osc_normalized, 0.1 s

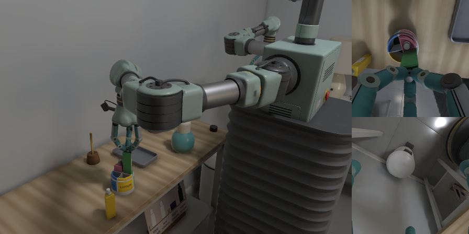R 326 -561 229, 1 0 -100, 0 100 0, 142, tips 0 -82 147, 71 41 147, -71 41 147. L 395 425 164, 1 1 -100, 59 -81 0, 7, tips 0 9 146, 10 -6 146, -10 -7 146. Base. Camera -203 1010 657, 52 -74 -42, -81 -59 4

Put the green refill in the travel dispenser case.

[0.000, 0.000, 0.000, 0.000, 0.000, 0.000, -1.00, 0.000, 0.000, 0.000, 0.000, 0.000, 0.000, 0.000, 0.000, 0.000, -0.001, -0.001, -0.011, 0.000, 0.000, 0.000, 1.00, 0.000, -0.006, -0.001, -0.013, 0.007, -0.007, 0.010, 0.005, -0.007, 0.000, 0.000, 0.000]
